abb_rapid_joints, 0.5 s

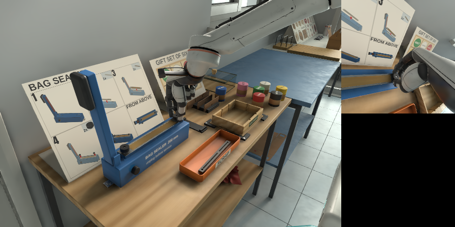R joints -18 21 103 -58 47 70, 687 108 800, 1 0 -100, 84 -54 1, 14, tips 16 43 176, 34 79 178, 8 79 177, -15 61 79, -31 60 72. Torso joints 346. Camera 230 710 1222, 55 -68 -49, -77 -63 2
MoveAbsJ [-17.8,20.6,102.7,-58.3,47.0,69.7], vmax, fine, tool0;
g_MoveTo 14.4;
Set_thumb [16.0,43.3,175.7];
Set_index [34.4,78.8,178.0];
Set_middle [7.8,79.1,177.4];
Set_ring [-14.6,60.9,79.0];
Set_little [-31.1,59.7,71.8];
Set_torso [345.8];

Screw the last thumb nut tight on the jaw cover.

MoveAbsJ [-17.8,20.8,102.4,-58.2,47.5,69.6], vmax, fine, tool0;
g_MoveTo 21.5;
Set_thumb [16.0,40.3,175.9];
Set_index [34.7,82.8,178.3];
Set_middle [7.8,83.3,177.6];
Set_ring [-14.9,61.5,78.6];
Set_little [-30.2,59.0,72.3];
